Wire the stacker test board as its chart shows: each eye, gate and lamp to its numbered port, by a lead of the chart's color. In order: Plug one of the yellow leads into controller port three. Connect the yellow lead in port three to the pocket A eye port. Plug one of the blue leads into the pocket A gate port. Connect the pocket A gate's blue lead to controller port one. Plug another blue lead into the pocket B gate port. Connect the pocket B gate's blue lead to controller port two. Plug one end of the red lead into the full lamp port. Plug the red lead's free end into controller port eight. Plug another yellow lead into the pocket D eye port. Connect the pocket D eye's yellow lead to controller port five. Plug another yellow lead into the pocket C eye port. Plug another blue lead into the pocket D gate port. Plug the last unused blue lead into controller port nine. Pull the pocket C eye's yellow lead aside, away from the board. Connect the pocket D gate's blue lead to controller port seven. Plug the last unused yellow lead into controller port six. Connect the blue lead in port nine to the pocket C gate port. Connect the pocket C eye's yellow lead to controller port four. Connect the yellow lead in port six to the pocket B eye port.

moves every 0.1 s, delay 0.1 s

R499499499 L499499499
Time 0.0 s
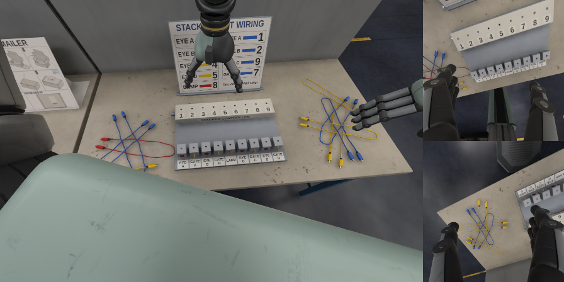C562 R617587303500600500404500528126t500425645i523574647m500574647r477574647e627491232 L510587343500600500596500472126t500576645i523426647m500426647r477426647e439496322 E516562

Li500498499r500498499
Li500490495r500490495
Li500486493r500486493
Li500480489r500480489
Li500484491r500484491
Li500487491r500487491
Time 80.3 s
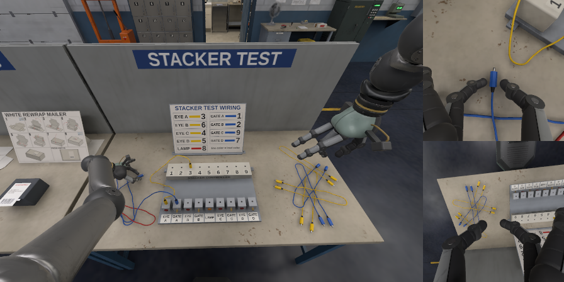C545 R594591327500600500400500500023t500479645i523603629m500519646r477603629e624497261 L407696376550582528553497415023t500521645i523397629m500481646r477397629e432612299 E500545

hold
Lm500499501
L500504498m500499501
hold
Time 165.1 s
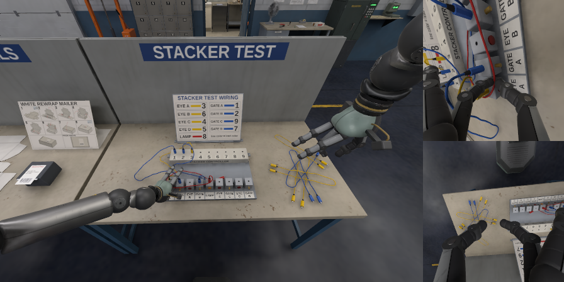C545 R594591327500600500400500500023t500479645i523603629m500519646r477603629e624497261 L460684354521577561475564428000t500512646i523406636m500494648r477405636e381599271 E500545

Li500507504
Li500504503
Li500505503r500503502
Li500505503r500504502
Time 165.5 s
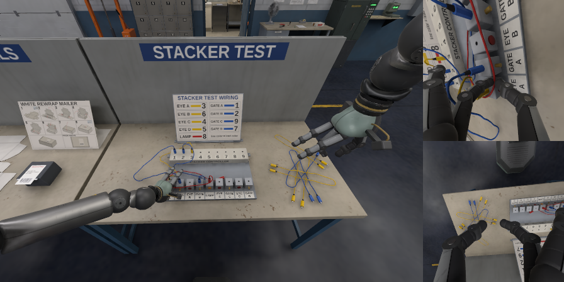C545 R594591327500600500400500500023t500479645i523603629m500519646r477603629e624497261 L460684354521577561475564428000t500512646i523412640m500494648r477410640e381599271 E500545

L500498491i500502501
L500495480i500502501r500503502
L501494472i500502501r500504502
L503494468r500504502
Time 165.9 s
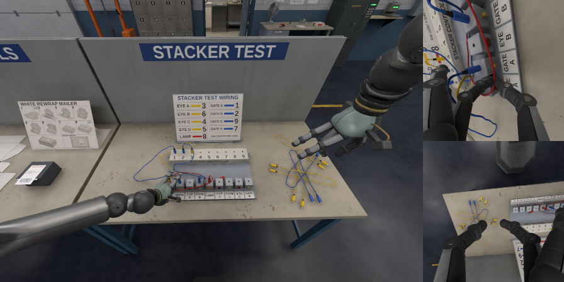C545 R594591327500600500400500500023t500479645i523603629m500519646r477603629e624497261 L460682347521577561475564428000t500512646i523416642m500494648r477414642e379598267 E500545

L505495468497499501500r500502501e495496494
L508497468493498501500i500502501r500502501e499498500
L511498472492498501500r500503501e503502504
L514500471491498502500r500503501
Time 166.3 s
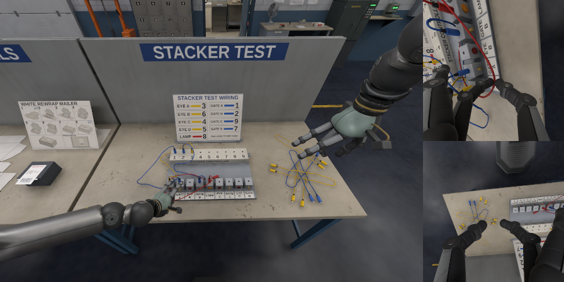C545 R594591327500600500400500500023t500479645i523603629m500519646r477603629e624497262 L462681335519581556476559423000t500512646i523417643m500494648r477417643e377597266 E500545

L517499473491497502500i500501500r500503501
L521499476491497502500i500501500r500503501
L523500478491498502500i500502500
L525500480491498503500i500503501
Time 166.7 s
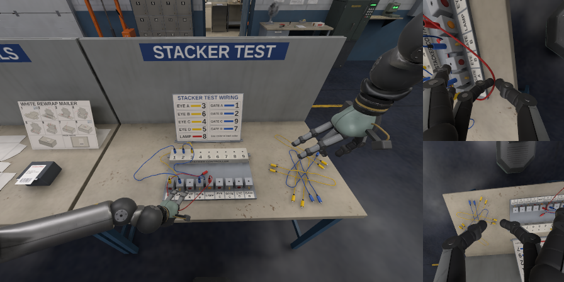C545 R594591327500600500400500500023t500479645i523603629m500519646r477603629e624497261 L472681323515588544478547414000t500512646i523420644m500494648r477422645e384604271 E500545

L526501482491497503500
L528501484491497503500e546525527
L528502486491497503500e548515534
L529501488491497503500e547497547
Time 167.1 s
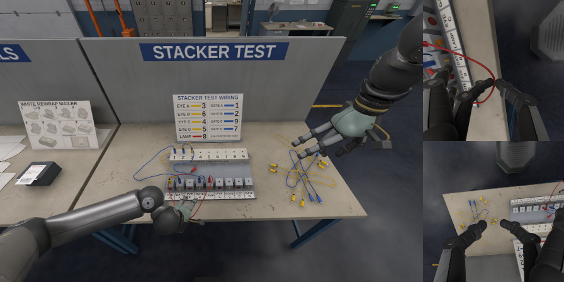C545 R594591327500600500400500500023t500479645i523603629m500519646r477603629e624497261 L483682316510594533480534408000t500512646i523422645m500494648r477422645e402613281 E500545

L530502490491497503500e546478558
L528502493491496503500e545470554
L525502494492496503500e542475540
L522502495493498503500e535483526
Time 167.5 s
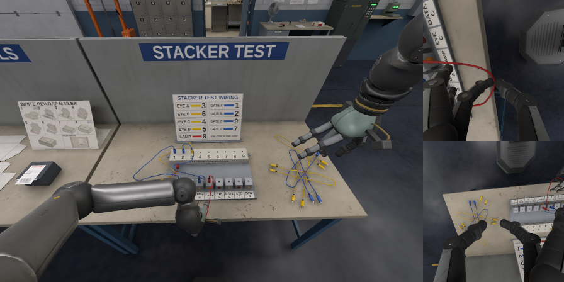C545 R594591327500600500400500500023t500479645i523603629m500519646r477603629e624497261 L496683312504598521483522404000t500512646i523422645m500494648r477422645e421603302 E500545

L514501497495499502500e522491513
Le508496505
L499499498
hold
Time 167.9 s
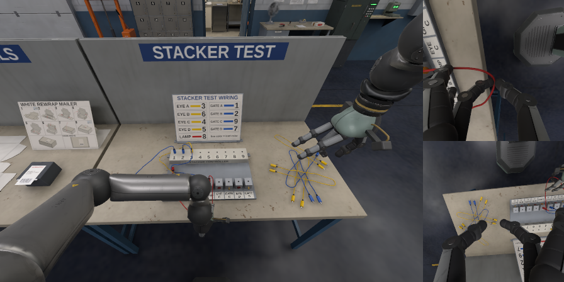C545 R593591327500600500400500500023t500479645i523603629m500519646r477603629e624497261 L500683311502599517484517403000t500512646i523422645m500494648r477422645e427601306 E500545

hold
hold
L499502500
L497505501t500484492i500497499m500523487r500496499e496497501
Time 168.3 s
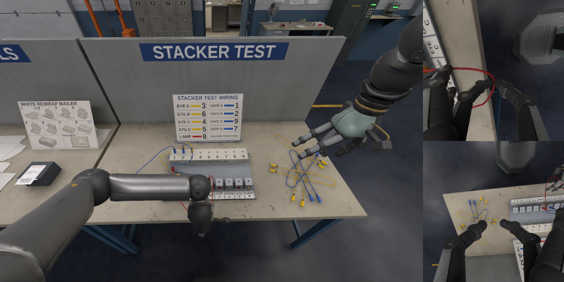C545 R594591327500600500400500500023t500479645i523603629m500519646r477603629e624497261 L500684312503599517484517403000t500512646i523422645m500494648r477422645e427601306 E500545

L495507502t500496496i500488493m500507494r500486493e496493503
L495507502t500507498i500482489m500491498r500482489e496494503
L496507501t500509499i500483489m500487499r500482487e496498501
L497505502t500511500i500485490m500485500r500486489
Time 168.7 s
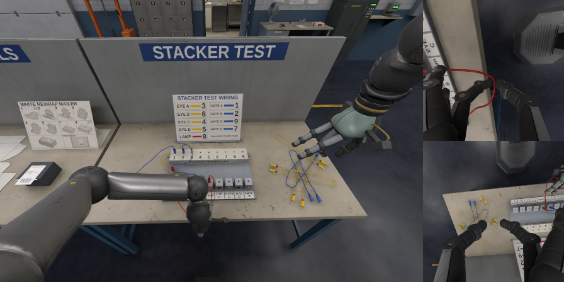C545 R594591327500600500400500500023t500479645i523603629m500519646r477603629e624497261 L498687313502599517484517403005t500513645i523409638m500491646r477408638e426599307 E500545

L498503501t500507500i500491493m500491500
L498502500t500503500m500497500
hold
Lm500501500
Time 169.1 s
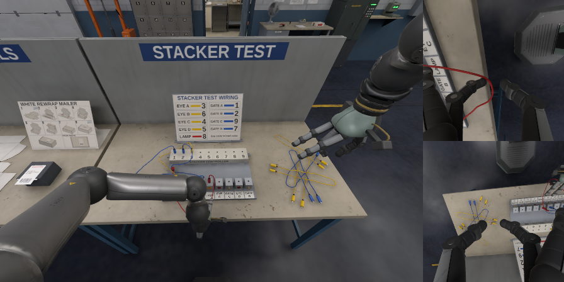C545 R594591327500600500400500500023t500479645i523603629m500519646r477603629e624497261 L498688313502599517484517403024t500522645i523398629m500480647r477397629e425600306 E500545

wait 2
L499486499e502485509
L498473500500501499500e501470517
L495466504500506498500e491467514
L490468506500512497500
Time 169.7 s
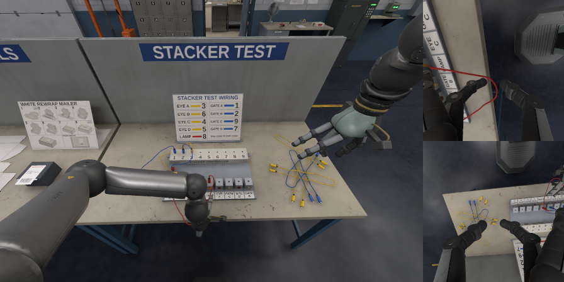C545 R594591327500600500400500500023t500479645i523603629m500519646r477603629e624497261 L498683314503598517483518403024t500522645i523398629m500480647r477397629e425593310 E500545

L485474510500516497500
L481485513500517496500
L480492517501518495500
L479496518501518495500
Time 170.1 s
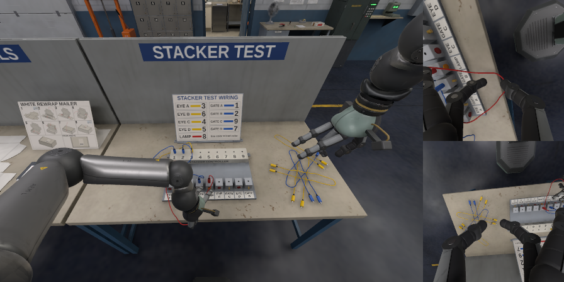C545 R594591327500600500400500500023t500479645i523603629m500519646r477603629e624497261 L491672319513598516461520410024t500522645i523398629m500480647r477397629e408584308 E500545

L480498518502517496500
L479499518503518496500
L480500517503518495500
L479500517503517495500
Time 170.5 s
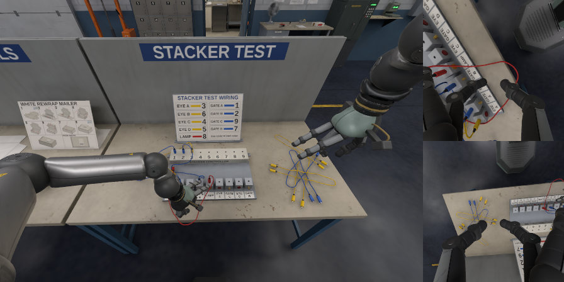C545 R594591327500600500400500500023t500479645i523603629m500519646r477603629e624497261 L483671327523596514440525424024t500522645i523398629m500480647r477397629e395580300 E500545

L479500517504517495500
L479500517505517495500e482490487
L479499517505518495500e485492488
L479499518506517495500e487493489
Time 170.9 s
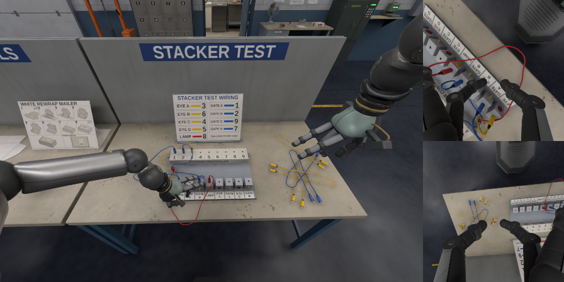C545 R594591327500600500400500500023t500479645i523603629m500519646r477603629e624497261 L475671335532594513426533441024t500522645i523398629m500480647r477397629e388578295 E500545

L480501517506517495500e490495491
L479501518506517495500
L480503517506516495500
L481506516506514495500
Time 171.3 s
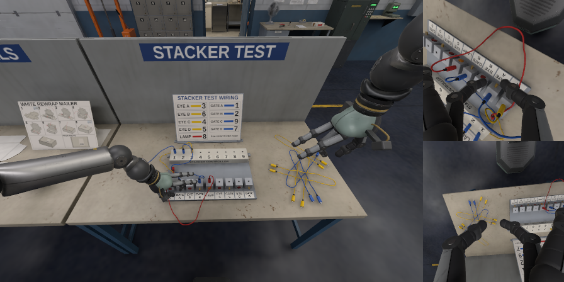C545 R594591327500600500400500500023t500479645i523603629m500519646r477603629e624497261 L465672344544589511416545468024t500522645i523398629m500480647r477397629e383575290 E500545

L484509513505511497500
L488510509503507498500
L494506505502503499500
hold
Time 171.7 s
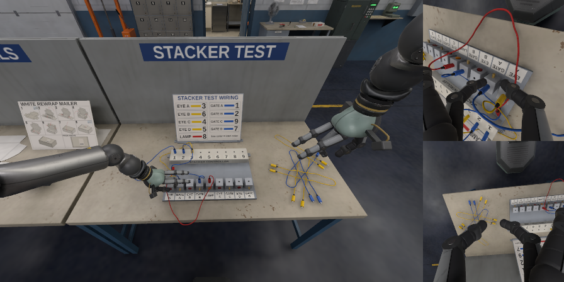C545 R594591327500600500400500500023t500479645i523603629m500519646r477603629e625497261 L459676349549587509415550483024t500522645i523398629m500480647r477397629e383576290 E500545

hold
hold
hold
L500500499
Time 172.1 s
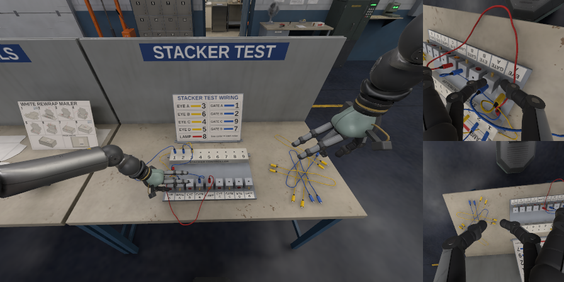C545 R594591327500600500400500500023t500479645i523603629m500519646r477603629e624497261 L459676350549587510415550484024t500522645i523398629m500480647r477397629e383576290 E500545

hold
hold
L492501500
L484504501
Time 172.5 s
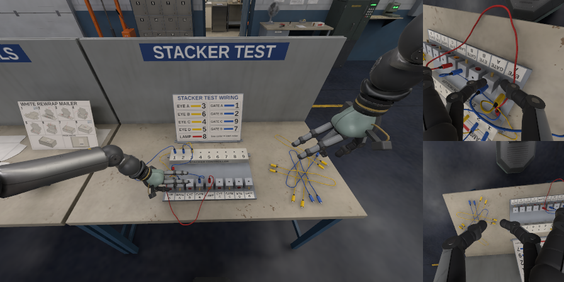C545 R594591327500600500400500500023t500479645i523603629m500519646r477603629e624497261 L459676350549587509415550484024t500522645i523398629m500480647r477397629e383576290 E500545

L483508501
L487510500
L492512500
L498512499
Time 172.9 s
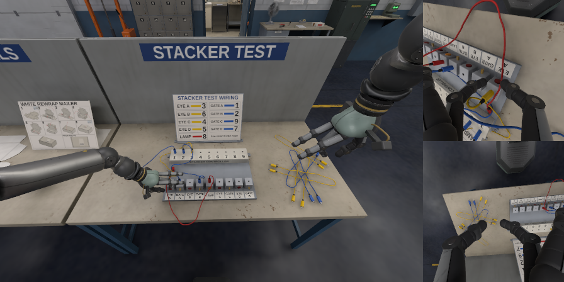C545 R594591327500600500400500500023t500479645i523603629m500519646r477603629e625497261 L452681351549587510415550484024t500522645i523398629m500480647r477397629e383578289 E500545

L501512499
L501510499
L501506499
hold
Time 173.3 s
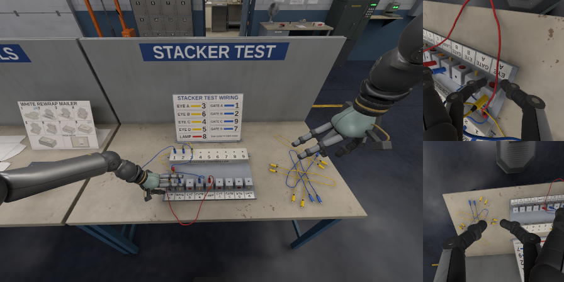C545 R594591327500600500400500500023t500479645i523603629m500519646r477603629e624497261 L453685351549587509415550484024t500522645i523398629m500480647r477397629e384580289 E500545

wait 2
Lt500497500m500503500
Lt500495500m500505500
hold
Lt500495500m500505500
L500499498t500495500m500505500
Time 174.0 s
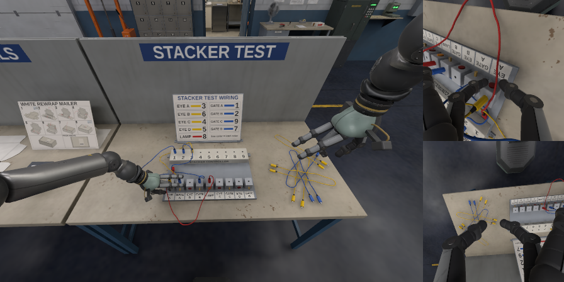C545 R594591327500600500400500500023t500479645i523603629m500519646r477603629e624497261 L453685351549587510415550484017t500518645i523398629m500484647r477397629e384580289 E500545

Lt500495500m500505500
Lt500495500m500505500
Lt500495500m500505500
Lt500495500m500505500
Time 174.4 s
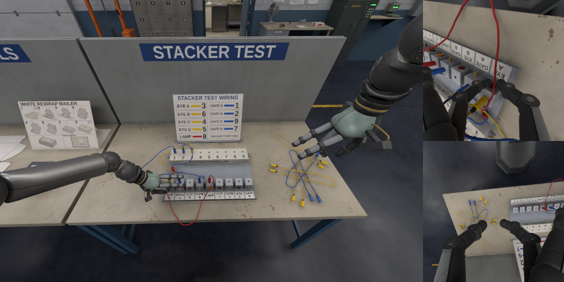C545 R594591327500600500400500500023t500479645i523603629m500519646r477603629e624497261 L453685350549587510415550484006t500513645i523398629m500489647r477397629e384580289 E500545

Lt500495500m500505500
Lt500495500m500506500
Lt500494499m500507499
Lt500497499m500505499
Lt500491496i500501501m500512494r500502502
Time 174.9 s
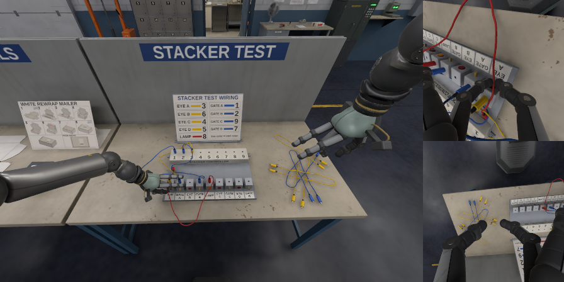C545 R594591327500600500400500500023t500479645i523603629m500519646r477603629e624497261 L453685350549587510415550484001t500511646i523398629m500492648r477397629e384580289 E500545

Lt500485493i500505504m500521489r500506505
Lt500480490i500506505m500528484
Li500506505r500506505
L500499498i500506505m500527485r500506505
Li500506505r500506505
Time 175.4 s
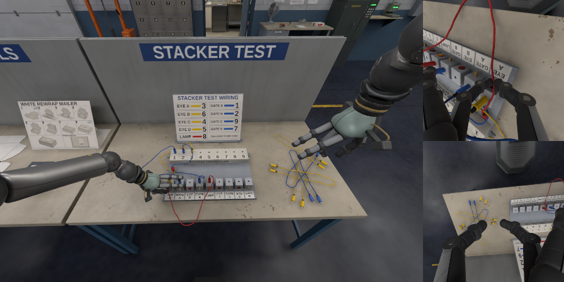C545 R594591327500600500400500500023t500479645i523603629m500519646r477603629e624497261 L453685350549587510415550484000t500509646i523403634m500493648r477403634e384580289 E500545

Li500507505r500507505
Li500507504r500507504
Li500507504r500504502
Li500507504r500505503
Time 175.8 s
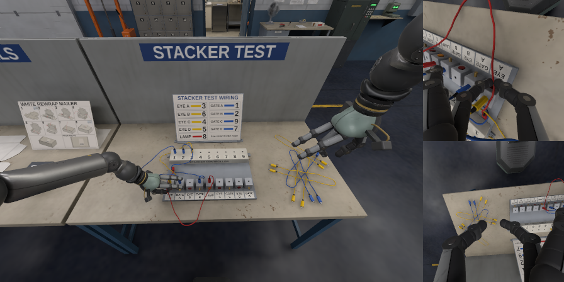C545 R594591327500600500400500500023t500479645i523603629m500519646r477603629e624497261 L453685350549587510415550484000t500509646i523410639m500493648r477411640e384580289 E500545

Li500507504r500507504
Li500507503
L496498497r500504502
L489495494i500504502r500502501
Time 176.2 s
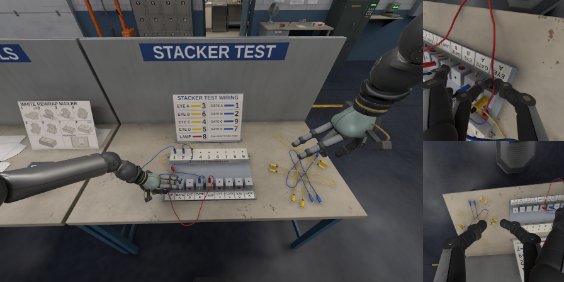C545 R594591327500600500400500500023t500479645i523603629m500519646r477603629e624497261 L453685350549587510415550484000t500509646i523418643m500493648r477417643e384580289 E500545

L484492492r500502501
L482490492
L482491491
L483493490
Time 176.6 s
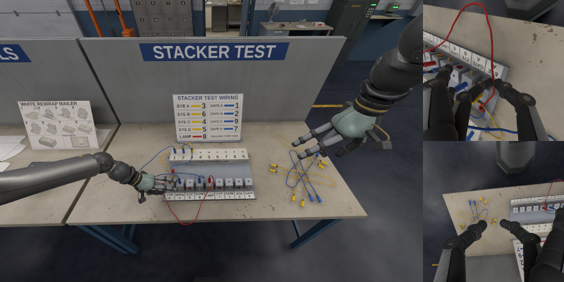C545 R594591327500600500400500500023t500479645i523603629m500519646r477603629e624497261 L447682348549587510415550484000t500509646i523422645m500493648r477420644e380578285 E500545

L484495488e492491493
L485497486e492492492
L485498485e491496487
L485499483
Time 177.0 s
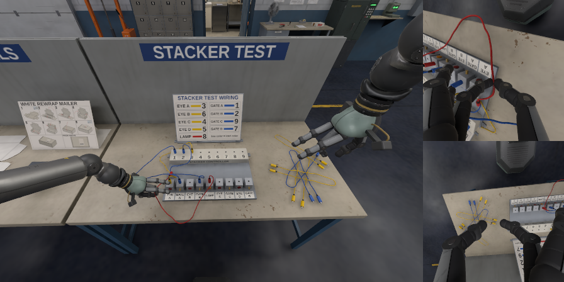C545 R594591327500600500400500500023t500479645i523603629m500519646r477603629e624497261 L439680342549587510415550484000t500509646i523422645m500493648r477420645e374574278 E500545

L487499484
L488499485
L491499489
L496499494
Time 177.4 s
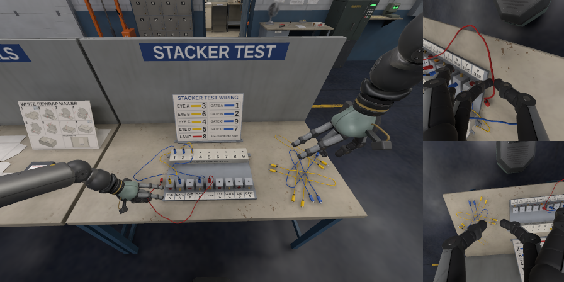C545 R594591327500600500400500500023t500479645i523603629m500519646r477603629e625497261 L433680336549587510415550484000t500509646i523422645m500493648r477420645e371572273 E500545

L500499498
hold
hold
hold
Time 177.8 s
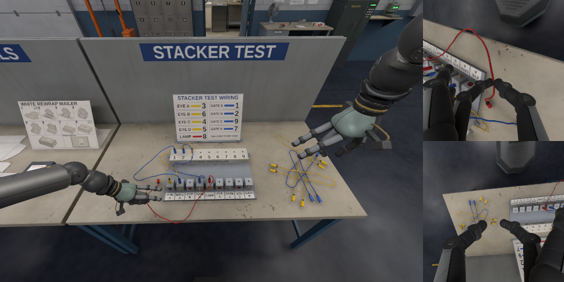C545 R594591327500600500400500500023t500479645i523603629m500519646r477603629e624497261 L432680336549587510415550484000t500509646i523422645m500493648r477420645e371572272 E500545

hold
L490501493
L480502487
L474503483
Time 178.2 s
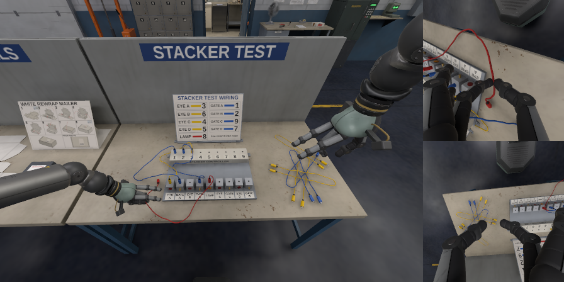C545 R594591327500600500400500500023t500479645i523603629m500519646r477603629e624497261 L429681334549587510415550484000t500509646i523422645m500493648r477420645e369572270 E500545

L473504482
L471505482
L472505483
L477509485
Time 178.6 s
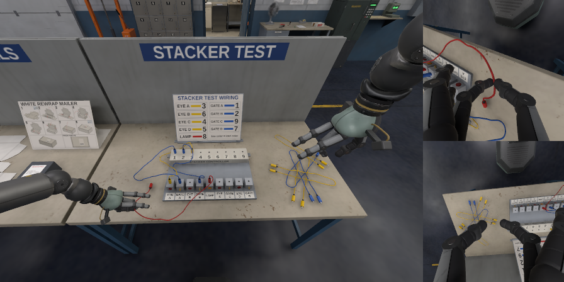C545 R594591327500600500400500500023t500479645i523603629m500519646r477603629e625497261 L417683327549587510415550484000t500509646i523422645m500493648r477420645e366570263 E500545

L481514486
L486517490
L491516492
L496509496
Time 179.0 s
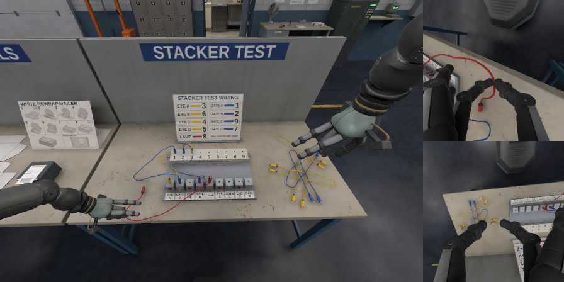C545 R594591327500600500400500500023t500479645i523603629m500519646r477603629e625497261 L410688323549587510415550484000t500509646i523422645m500493648r477420645e366571261 E500545

L499502498
hold
hold
hold
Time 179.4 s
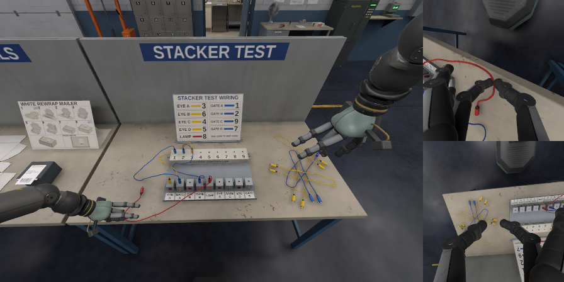C545 R594591327500600500400500500023t500479645i523603629m500519646r477603629e625497261 L409691322549587510415550484000t500509646i523422645m500493648r477420645e366572261 E500545

hold
L501499499
hold
hold
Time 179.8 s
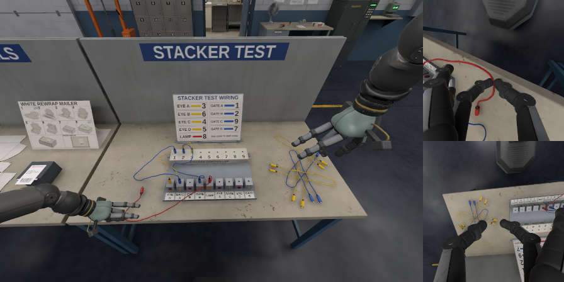C545 R594591327500600500400500500023t500479645i523603629m500519646r477603629e625497261 L409691322549587510415550484000t500509646i523422645m500493648r477420645e366572261 E500545

hold
L501499499t500484492i500498499m500524487r500498499
Lt500495496i500488493m500510494r500489494
Lt500507499i500486492m500494498r500486492
L501499499t500512499i500479486m500487499r500482487
Lt500513500i500484489m500486500r500487490
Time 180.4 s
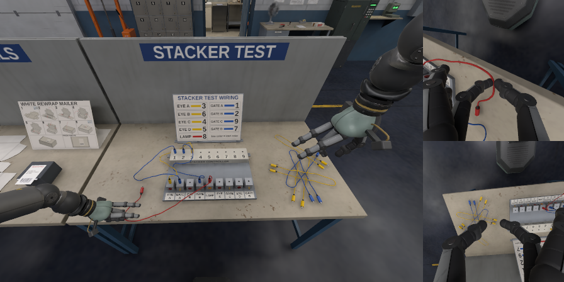C545 R594591327500600500400500500023t500479645i523603629m500519646r477603629e625497261 L409691322549587510415550484002t500511645i523412640m500491646r477409639e366572261 E500545

hold
Lt500504500i500495496m500496500r500493494
Lr500496496
L501499500m500501500r500496496
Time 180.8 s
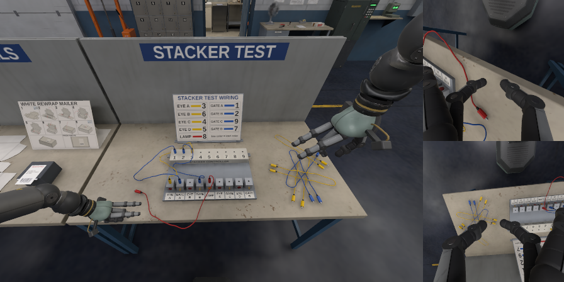C545 R594591327500600500400500500023t500479645i523603629m500519646r477603629e625497261 L409691322549587510415550484025t500522645i523398630m500480646r477401633e366572261 E500545

L502499500r500497497
Lr500498498
L502499499
L500494499
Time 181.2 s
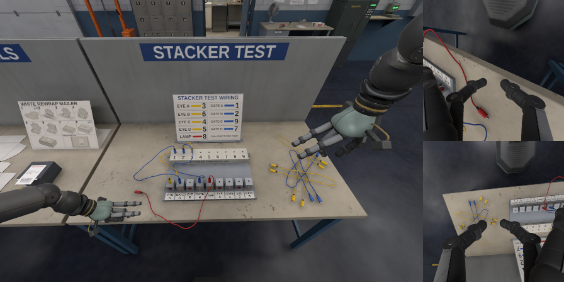C545 R594591327500600500400500500023t500479645i523603629m500519646r477603629e625497261 L409691322549587510415550484024t500522645i523398629m500480646r477401633e366572262 E500545

L498485499
L496477499r500497498
L495472499
L495473498r500496496
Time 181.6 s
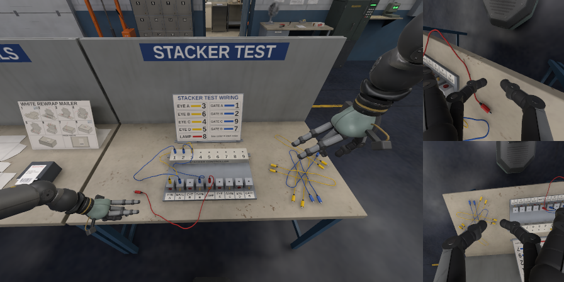C545 R594591327500600500400500500023t500479645i523603629m500519646r477603629e625497261 L408684322549587510415550484024t500522645i523398629m500480646r477401633e364568257 E500545

L496478499r500497497
L498486499
L500494499
Lr500499499
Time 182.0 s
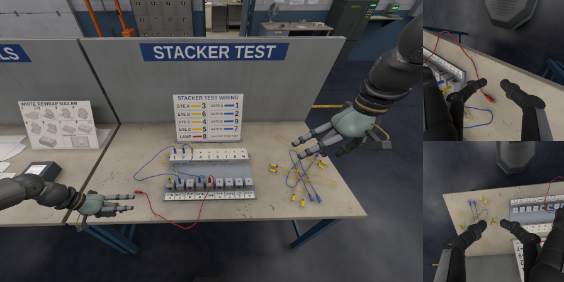C545 R594591327500600500400500500023t500479645i523603629m500519646r477603629e624497262 L406676322549587510415550484024t500522645i523398629m500480646r477398630e363565255 E500545

hold
hold
hold
L501486499
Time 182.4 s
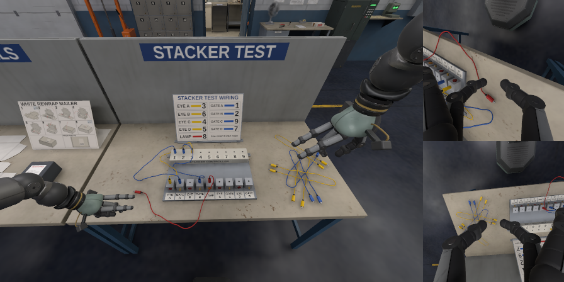C545 R594591327500600500400500500023t500479645i523603629m500519646r477603629e625497261 L406676322549587510415550484024t500522645i523398629m500480646r477398629e363566255 E500545

L501472499502499500500
L501459500506496502500
L502452498509494503500
L503447498511493504500
